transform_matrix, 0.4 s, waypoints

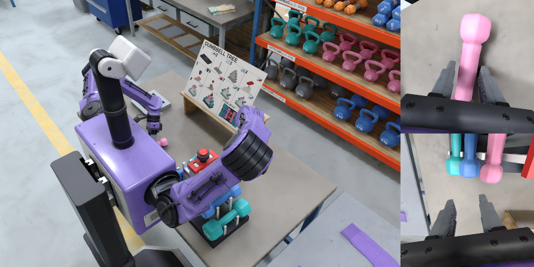R 409 -180 312, 0 0 -100, -22 98 0, 41. L 320 360 29, -42 -37 -83, 24 84 -50, 41. Base. Camera -186 -661 1181, 45 56 -70, 77 -64 -1
right matrix: -0.976 -0.219 0.003 0.409 -0.219 0.976 0.000 -0.180 -0.003 -0.001 -1.000 0.312; gripper: 0.041
left matrix: -0.876 0.236 -0.420 0.320 0.404 0.836 -0.372 0.360 0.263 -0.496 -0.828 0.029; gripper: 0.041
base: 0.000 0.000 0.000

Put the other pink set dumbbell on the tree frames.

right matrix: -0.976 -0.219 0.003 0.410 -0.219 0.976 0.000 -0.180 -0.003 -0.001 -1.000 0.313
left matrix: -0.876 0.235 -0.421 0.320 0.404 0.834 -0.375 0.362 0.263 -0.499 -0.826 0.030
